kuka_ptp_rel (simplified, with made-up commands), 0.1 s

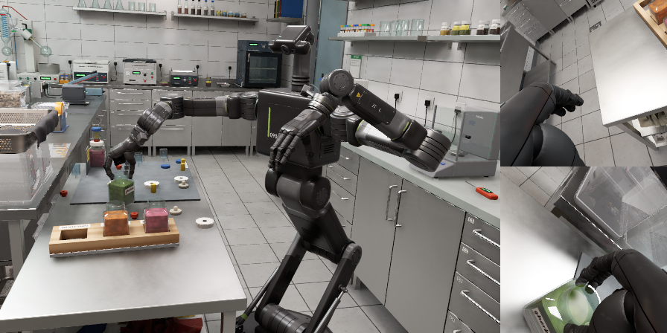R joints 84 55 -87 101 -132 89 -99, 523 -341 121, -7 -9 -99, 81 -58 0, 44, tips 15 17 124, 24 76 126, 6 77 126, -10 41 57, -22 41 51. L joints 74 77 -40 118 87 -87 24, 401 338 304, 0 0 -100, -97 25 0, 96, tips 15 12 123, 21 -106 124, 4 -106 125, -13 -107 122, -28 -104 102. Torso joints 332. Base. Camera 1233 1053 585, -67 -70 -26, -73 68 5

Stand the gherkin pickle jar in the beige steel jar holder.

R: PTP_REL {A1 0.95, A2 0.01, A3 0.53, A4 0.06, A5 0.79, A6 0.96, A7 -0.69}
R: GRIP(29.5)
R: SET_thumb({thumb_x 0.5, thumb_y 2.5, thumb_z -2.5})
R: SET_index({index_x -0.2, index_y -2.0, index_z -1.0})
R: SET_middle({middle_x -0.1, middle_y -1.6, middle_z -1.0})
